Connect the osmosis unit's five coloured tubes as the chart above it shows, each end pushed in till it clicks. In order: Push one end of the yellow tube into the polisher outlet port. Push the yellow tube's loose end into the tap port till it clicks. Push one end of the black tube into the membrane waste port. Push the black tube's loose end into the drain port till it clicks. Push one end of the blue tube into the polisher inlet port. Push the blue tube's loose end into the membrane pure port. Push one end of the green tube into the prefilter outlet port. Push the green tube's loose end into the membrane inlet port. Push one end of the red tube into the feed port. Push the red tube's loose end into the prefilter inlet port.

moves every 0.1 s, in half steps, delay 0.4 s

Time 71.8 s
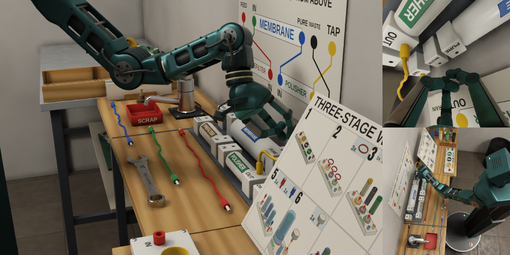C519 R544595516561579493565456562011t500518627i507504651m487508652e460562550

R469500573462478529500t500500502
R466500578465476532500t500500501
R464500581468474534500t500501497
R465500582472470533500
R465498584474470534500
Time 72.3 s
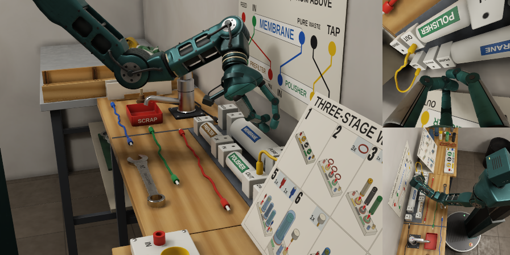C519 R536594532544584469559499581010t500517630i507504651m487508652e458566566

R466496586475468536500t500500499
R467494590477468536500
R470490594481466535500
R473486597482464534500
R477486602482462534500t500500501
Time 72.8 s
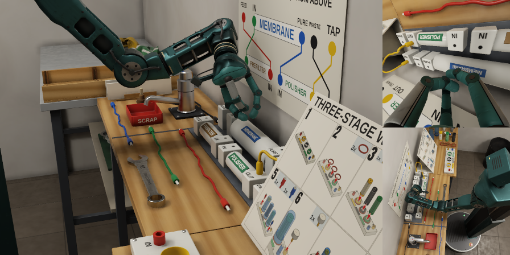C519 R526594554527586456530536588011t500518627i507504651m487508652e454569580

R476488606484460533500
R473492611488460532500
R469498612491462534500t500499501
R463510612495464535500t500499502
R457524612501466535500
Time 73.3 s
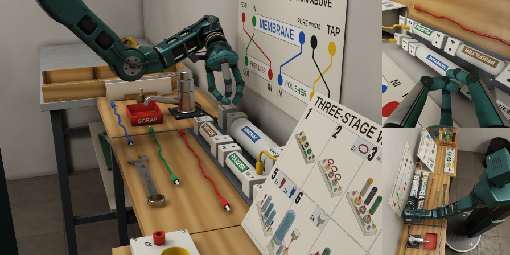C519 R519591580516584449486554583011t500518627i507504651m487508652e450568594

R456540610509470531500t500500502
R463550606517480524500t500500501
R484552598530494510500t500501498
R506552588541508497500t500501497
R520544565540518489500
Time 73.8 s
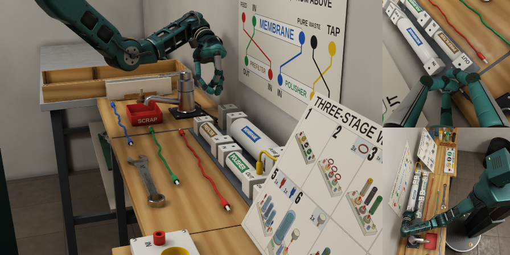C519 R508595610507587450445545571010t500517630i507504651m487508652e446564608

R524534543534520486500
R521530523522516490500t500500499
R516528512515510494500
R507520504
R504510501504502499500t500499501
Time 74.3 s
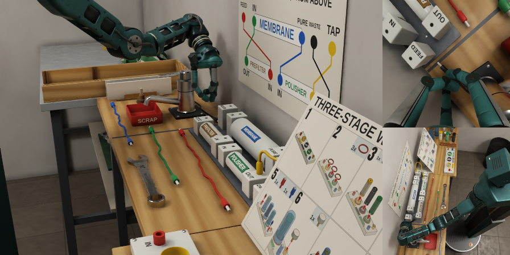C519 R509608631507597477450524584011t500518627i507504651m487508653e448558613

hold
hold
Rt500500501
Rt500500502
Ri507504502
